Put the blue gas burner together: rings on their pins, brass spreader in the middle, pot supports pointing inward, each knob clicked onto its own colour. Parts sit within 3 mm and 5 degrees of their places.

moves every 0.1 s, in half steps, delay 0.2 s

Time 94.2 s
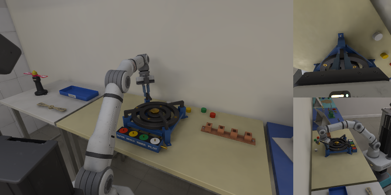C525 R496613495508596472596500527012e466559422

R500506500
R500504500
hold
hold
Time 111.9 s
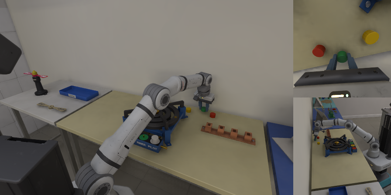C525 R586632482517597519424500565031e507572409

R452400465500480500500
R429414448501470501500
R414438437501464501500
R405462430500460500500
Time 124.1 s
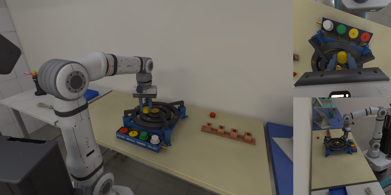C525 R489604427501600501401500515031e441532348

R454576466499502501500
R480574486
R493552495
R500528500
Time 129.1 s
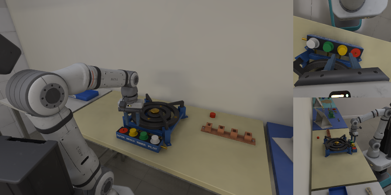C525 R479608418500600501402500518042e436534337

R605484545507532499500
R620516550506536497500
R622528549507536496500
R623532551507538496500
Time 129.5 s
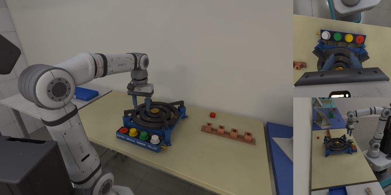C525 R499598427502600504408500539050e443532351

R623530551506538495500
R623532551505536493500
R623532551506536492500
R625532549507538493500
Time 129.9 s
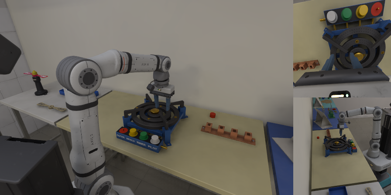C525 R522603437505600508420500560050e458533368

R623532548507538493500
R625532549505538493500
R622532549503536492500
R623532551505536490500
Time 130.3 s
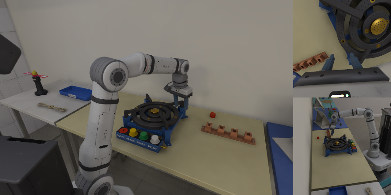C525 R548610447512599509439500579050e476539382

R623532548505538490500
R623532548503538492500
R618534548503534492500
R607534541503530492500
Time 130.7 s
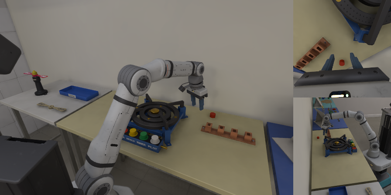C525 R574616458519598508462500593050e495553395

R583536530502526493500
R550540520500516494500
R522534510500508497500
R507516502501502499500
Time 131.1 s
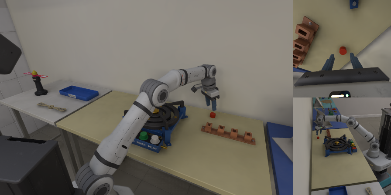C525 R594623466525597504482500598050e508570405

R503504500
R500500500
hold
hold
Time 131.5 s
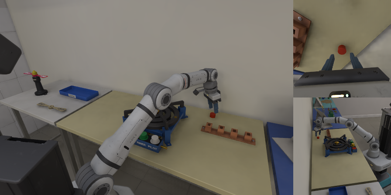C525 R595626466526597504484500599050e509571405

hold
R500510500
R500520500
R500534500
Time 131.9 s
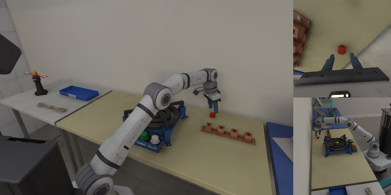C525 R595628467526597504484500599050e509571405

R500542500500500500469
R500536500
R500522500
R500510500
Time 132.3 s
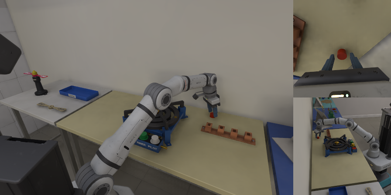C525 R595635467525597504484500599036e509571405

R500504500
hold
hold
R500488500
R499468499
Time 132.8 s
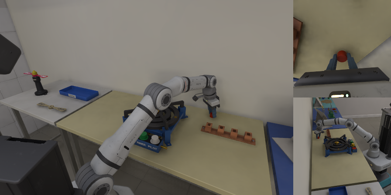C525 R595636467526597504484500599031e509571405

R492432497
R478408493
R447406486500502500500
R418420474500504500500
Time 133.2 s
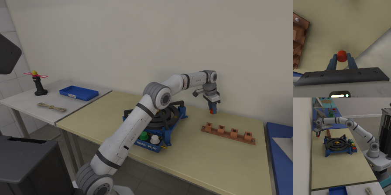C525 R593623466526597504484500599031e507568404

R391444466500504500500
R380466462499504501500
R375478462499504501500
R373480460499504501500
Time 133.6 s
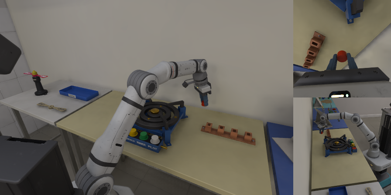C525 R572611459526596504486500599031e489549394

R373478460499504501500
R375478462499506501500
R375478462
R373478460501504501500
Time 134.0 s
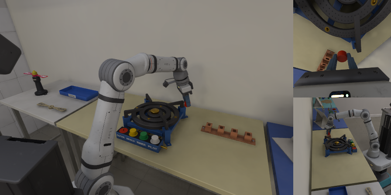C525 R542606450527596502490500600031e469537381

R373478460501506501500
R375478462
R375480462499504501500
R375478462499504501500
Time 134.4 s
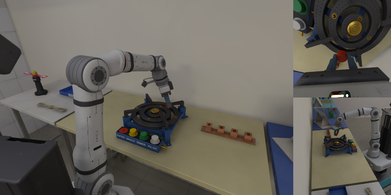C525 R518602442527596502493499600031e452532364

R373478463500504503500
R373478463500506503500
R375478462
R376486463499504501500
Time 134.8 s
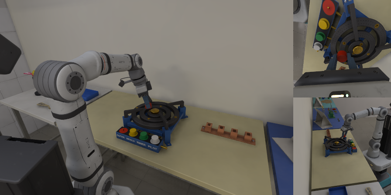C525 R491598433527596501496500600031e442532347

R391524469499504501500
R414566475
R446590484500502503500
R472594493500502503500
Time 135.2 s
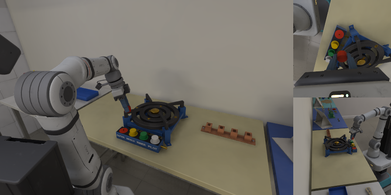C525 R469603426527596500499500600031e444534334

R490576501
R497552503
R499526501
R500510500
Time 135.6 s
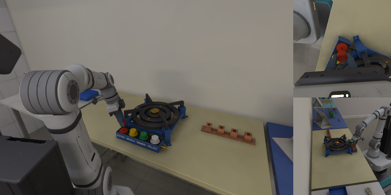C525 R465620425526597500499500600031e445533337

hold
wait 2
R500502500
R500506500
R500510500501500499500
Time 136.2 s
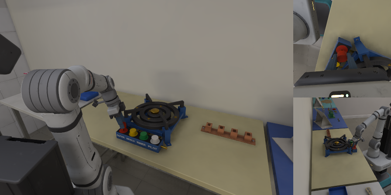C525 R465620425526597500499500600031e445533338

R500512500
R499512499
R500510500
R500510500
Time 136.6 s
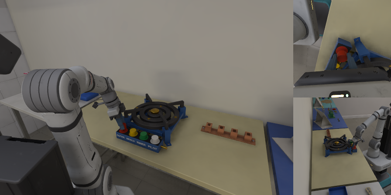C525 R465623425526596501499499600031e445533338

R500510500
R500510500
R500506500
hold
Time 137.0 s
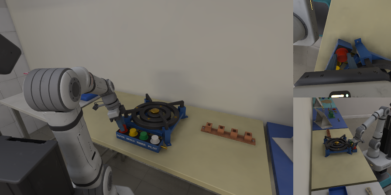C525 R465625425526596501499500600031e445533339

hold
R500506500
R501512501
R503520500
R503528500
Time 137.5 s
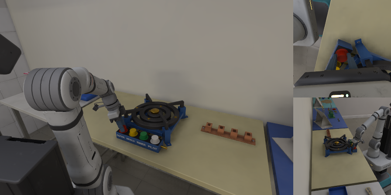C525 R465625425526596501499499600031e445533340

R503530500
hold
R503518500
R501508499
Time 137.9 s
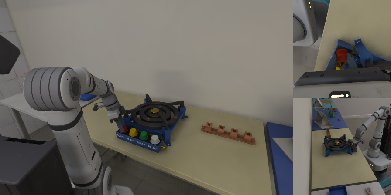C525 R465626425527596501499499600031e445532340

R500502500
R500498500
R500496500
hold
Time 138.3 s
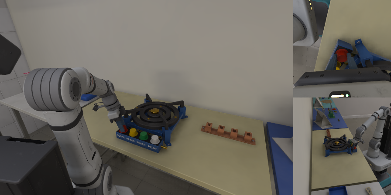C525 R465626425526596501499499600031e445533339

hold
R500500500
hold
hold
hold
R500500500500500500511
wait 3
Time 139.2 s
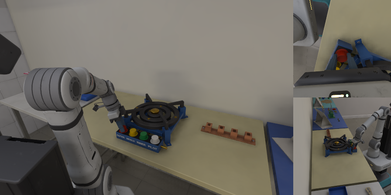C525 R465626425527596501499499600035e445533340

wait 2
R500494500
R500478500
R500454500
R500426500
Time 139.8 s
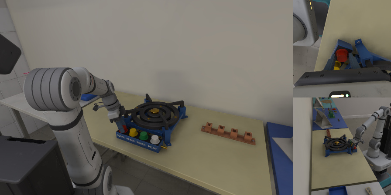C525 R465625425527596501499500600042e445533339

R500406500
R500398500
R500410500
R500432500
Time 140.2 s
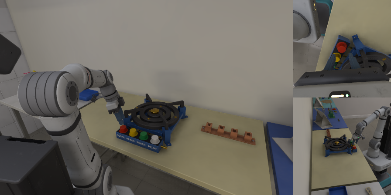C525 R465608425527596501499499600042e445534333

R500458500
R500480500
hold
hold
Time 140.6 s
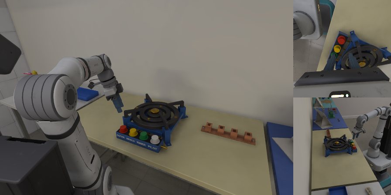C525 R465595425526596501499499600042e445534332

hold
hold
hold
hold
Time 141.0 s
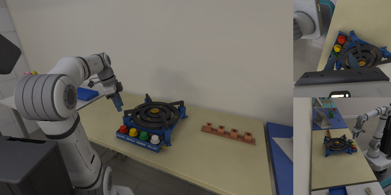C525 R465595425527596501499499600042e445534332

hold
hold
hold
hold
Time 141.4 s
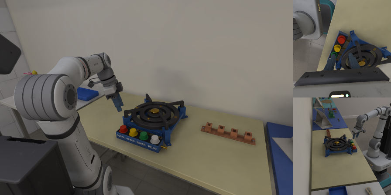C525 R465595425527596501499499600042e445534332

done
